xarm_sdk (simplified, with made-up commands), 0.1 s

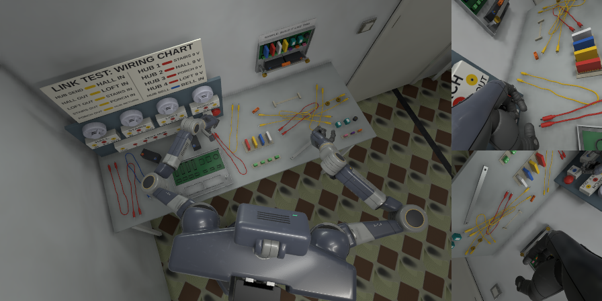R 557 -238 357, 83 -48 -30, 26 79 -55, 12, tips 15 27 123, 16 64 124, 6 44 74, -10 40 66, -21 39 59. L 590 291 132, -1 0 -100, -87 49 1, 12, tips 17 -27 106, 18 -64 108, 6 -44 74, -10 -40 66, -21 -39 60. Base. Camera -10 81 1474, 35 8 -93, 16 -99 -3
right.set_servo_cartesian([557.4, -238.1, 356.9, -118.2, 51.2, -142.8])
right.set_gripper_position(106)
right.move_thumb(15.2, 26.9, 123.5)
right.move_index(15.7, 64.0, 124.4)
right.move_middle(6.0, 43.6, 74.3)
right.move_ring(-9.8, 40.4, 65.8)
right.move_little(-21.2, 38.8, 59.1)
left.set_servo_cartesian([590.4, 291.5, 131.8, 179.7, -0.2, -119.0])
left.set_gripper_position(106)
left.move_thumb(17.4, -27.1, 106.4)
left.move_index(17.8, -64.3, 107.9)
left.move_middle(6.1, -43.8, 73.8)
left.move_ring(-9.9, -40.2, 66.3)
left.move_little(-21.4, -38.9, 60.1)
base.move(0.0, 0.0, 0.0)

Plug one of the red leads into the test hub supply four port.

right.set_servo_cartesian([559.3, -240.9, 348.2, -104.5, 44.6, -121.5])
right.set_gripper_position(140)
right.move_thumb(15.1, 25.2, 124.1)
right.move_index(15.5, 68.6, 125.2)
right.move_middle(5.9, 43.7, 74.7)
right.move_ring(-9.3, 39.9, 65.9)
right.move_little(-20.8, 38.7, 59.1)
left.set_servo_cartesian([612.8, 303.7, 89.0, 180.1, 0.0, -122.0])
left.set_gripper_position(43)
left.move_thumb(17.4, -34.1, 104.4)
left.move_index(18.8, -57.3, 104.9)
left.move_middle(6.1, -43.8, 72.8)
left.move_ring(-9.9, -40.2, 64.3)
left.move_little(-21.4, -38.9, 58.0)
base.move(0.2, 0.1, 0.0)
